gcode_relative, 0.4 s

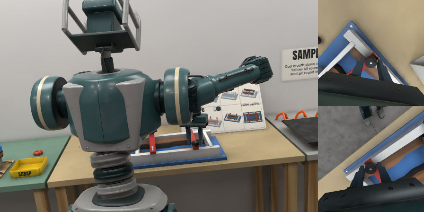R 373 -230 984, 0 0 -100, 23 97 1, 37. L 541 -16 984, 0 0 -100, 72 -70 0, 37. Base. Camera -1077 -332 1550, 95 16 -26, 14 -99 -9

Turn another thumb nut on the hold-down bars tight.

T1 G91 G1 X-0.1 Y-0.4 Z0.4 A0.0 B0.0 C-0.1 S0.0
T2 G91 G1 X0.0 Y0.0 Z0.0 A0.0 B0.0 C-0.3 S0.0
